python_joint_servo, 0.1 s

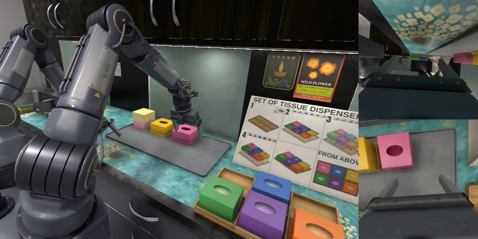R joints -37 50 -48 89 25 33 -15, 602 -170 105, 37 0 -93, 1 -100 0, 110. L joints 17 39 -4 117 54 55 26, 385 105 69, 2 -88 -47, 100 2 0, 110. Torso joints 525. Base. Camera -81 -565 462, 78 51 -36, 55 -83 3
right.servo_j([-0.650, 0.871, -0.842, 1.555, 0.440, 0.574, -0.270])
right.gripper.move(0.110)
left.servo_j([0.295, 0.685, -0.063, 2.043, 0.946, 0.965, 0.455])
left.gripper.move(0.110)
torso.move(0.525)
base.move(0.000, 0.000, 0.000)

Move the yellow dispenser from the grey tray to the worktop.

right.servo_j([-0.705, 0.981, -0.843, 1.429, 0.448, 0.625, -0.145])
